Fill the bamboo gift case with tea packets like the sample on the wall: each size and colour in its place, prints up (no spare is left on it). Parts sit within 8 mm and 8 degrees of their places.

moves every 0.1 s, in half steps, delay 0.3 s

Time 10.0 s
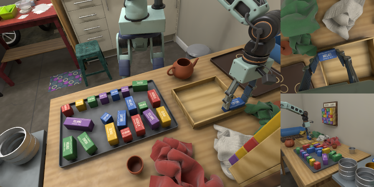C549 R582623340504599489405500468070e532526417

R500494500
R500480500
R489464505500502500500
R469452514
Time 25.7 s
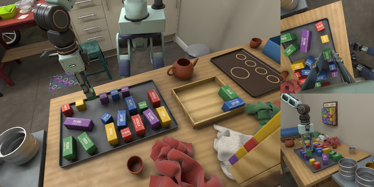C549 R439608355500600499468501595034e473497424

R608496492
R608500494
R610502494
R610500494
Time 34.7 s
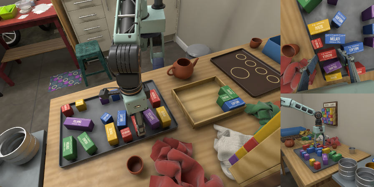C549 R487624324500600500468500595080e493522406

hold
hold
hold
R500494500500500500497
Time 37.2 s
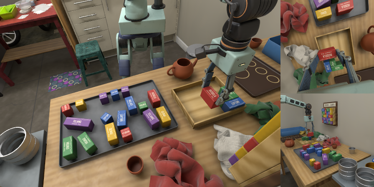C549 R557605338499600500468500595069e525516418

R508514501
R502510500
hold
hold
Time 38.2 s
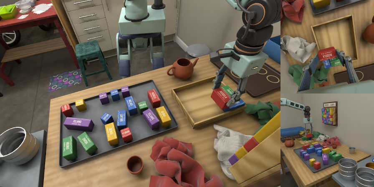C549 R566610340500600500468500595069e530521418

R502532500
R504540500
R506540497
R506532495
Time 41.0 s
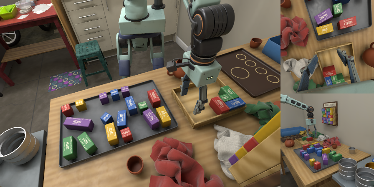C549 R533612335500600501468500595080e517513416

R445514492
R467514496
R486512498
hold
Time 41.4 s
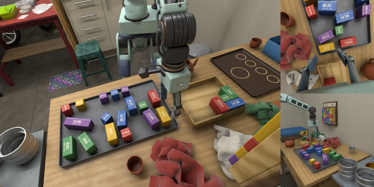C549 R514613332500600501467499594080e508512414

hold
R500500500
hold
hold
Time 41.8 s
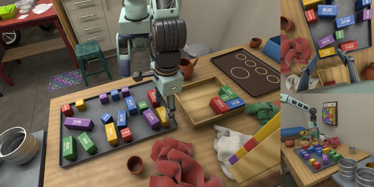C549 R511615332499600501467499594080e506513413

R500508500
R498516498498502498500
R498526498
R498530500
R500528500
R500520500
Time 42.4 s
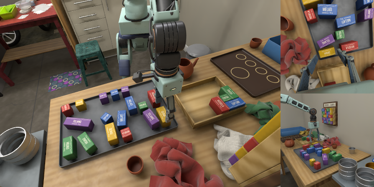C549 R511617332500600500468500595080e506513412

R500510500
hold
hold
R500500500500500500488
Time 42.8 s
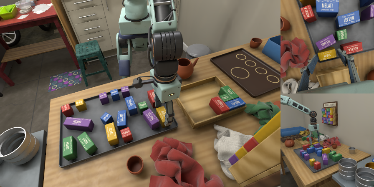C549 R511623332500600500468500595080e506515411

hold
hold
hold
R500498500500500500496
R500486500
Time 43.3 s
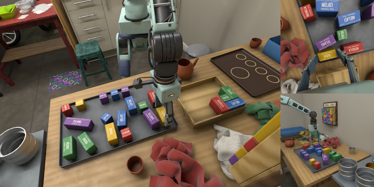C549 R511623332500600500468500595073e506516411

R500470500
R502448500
R504432502500498500500
R513436507500490500500
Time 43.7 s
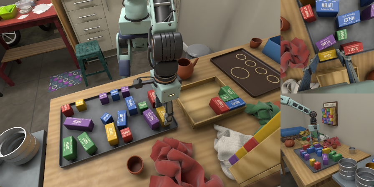C549 R511622332500600500468500595069e506515411

R525452511502480500500
R536470516502470500500
R542478515500466500500
R542486519500464500500
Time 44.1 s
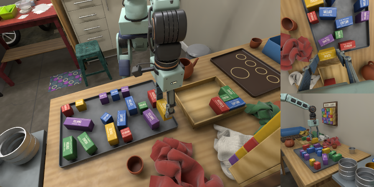C549 R512609332500600499465501594069e505509415

R544490517502464500500
R546492517502464500500
R544496517500466500500
R542498519500466500500
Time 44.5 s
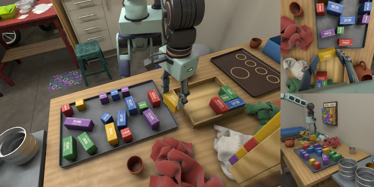C549 R521604336500600500444500583069e507506418

R542498519500464500500
R544498517500464500500
R542498517500466500500
R544500519500466500500
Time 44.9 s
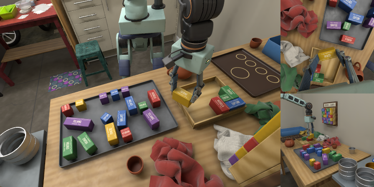C549 R530603339500600500424500564069e510505420

R544500519500464500500
R542502517500464500500
R542502517502466500500
R544504519502466500500
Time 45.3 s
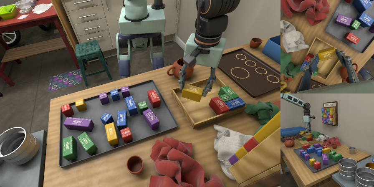C549 R540603343500600500409500542069e513504422

R544504517500464500500
R542504517500464498500
R542504517500466498500
R544508517500466500500
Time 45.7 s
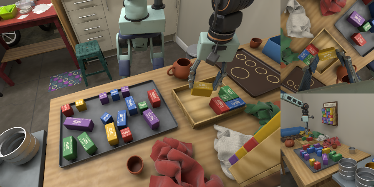C549 R550603347499600501401499516069e516504422

R544510517500466500500
R536514516500470500500
R530518515500474500500
R519518508500484500500
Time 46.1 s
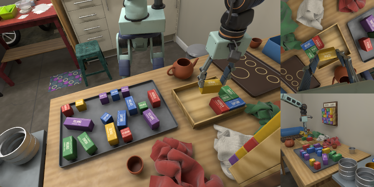C549 R559605351500600500401500489069e519505423

R510516503500492500500
R504510502
R502506502
hold
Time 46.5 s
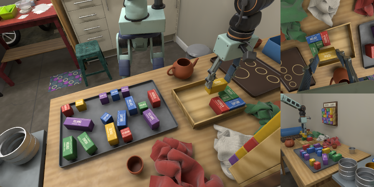C549 R566608354499600500405499470069e521507422

hold
hold
R502506498500500498500
R504512498
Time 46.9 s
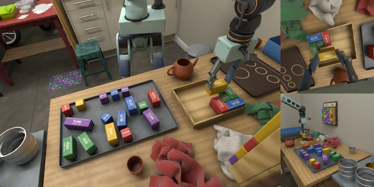C549 R567610354499600500405499469069e522508422

R502518500
R502522500
R504528498
R506532495
R504528498
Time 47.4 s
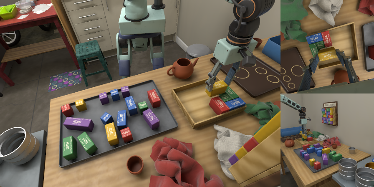C549 R567612354500600500405500469069e522509421

R504520498
R502512500
R502508500
hold
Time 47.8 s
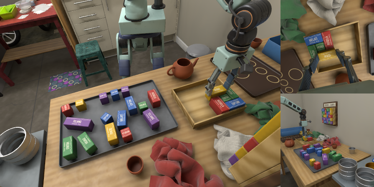C549 R568618353500600500405500469069e523512420

hold
R500500498
hold
R500500498500500500511
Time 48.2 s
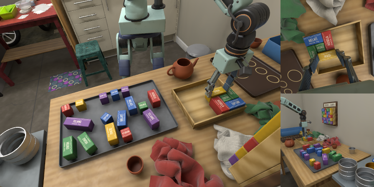C549 R568620353500600500405500469069e524513419

hold
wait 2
R500498502
R500486502
R496474498
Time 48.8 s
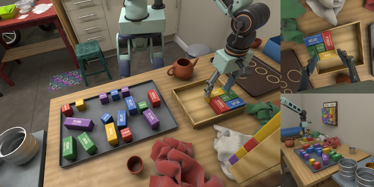C549 R568620353500600500405500469080e524514419

R477466493500506500500
R452466483498512500500
R426474472494518501500
R408484466492524503500
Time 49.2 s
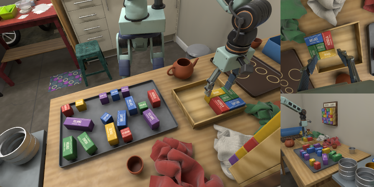C549 R568617353500600500405500469081e523512420

R397494463494526503500
R397496463494526503500
R397500463492526503500e457488495
R399498463492526503500e459490495
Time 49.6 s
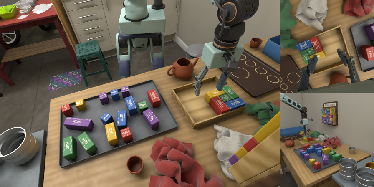C549 R553612348499600496402498482080e516506421

R399500463492526503500
R399500463492526503500
R399500463492526503500
R397500463492526503500
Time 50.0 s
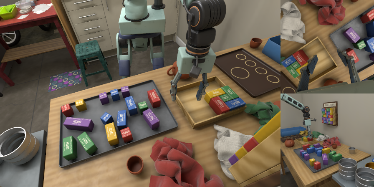C549 R531611340496600492400497502080e507503420

R399502463492524503500
R399500463492526503500
R399500463492526503500
R399500463492526503500
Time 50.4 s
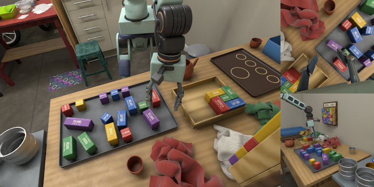C549 R508611332493599487402496522080e501503418

R399500465490526503500
R399500465490526503500
R397498463492526503500
R401500463492524503500
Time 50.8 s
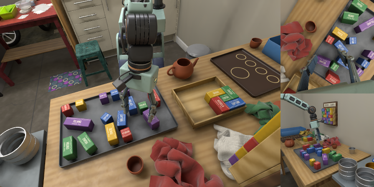C549 R486611324488598484409496541081e494506415

R399502463492526503500
R401504465492526503500
R410508468492522503500
R427510474492518501500
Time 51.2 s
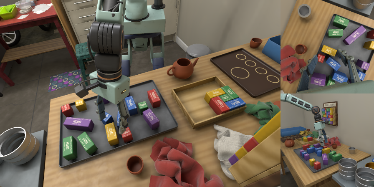C549 R463611316483597481419497558080e487512411

R452512481494512501500
R473512489496506502500
R489508495
hold
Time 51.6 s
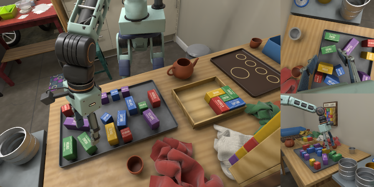C549 R444613309479596480430500571081e479522406

hold
R500500500
R500500500500502500500
hold
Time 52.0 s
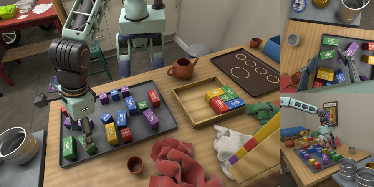C549 R440615308477595479432500573081e477525405

hold
R502508500
R502518502
R502530502500502500500
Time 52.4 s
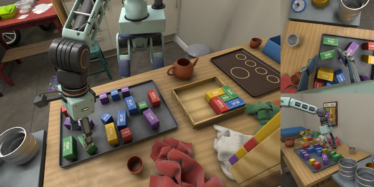C549 R440615308477595479433500574080e478525405

R502534500
R502530500
R500520500
R500510500
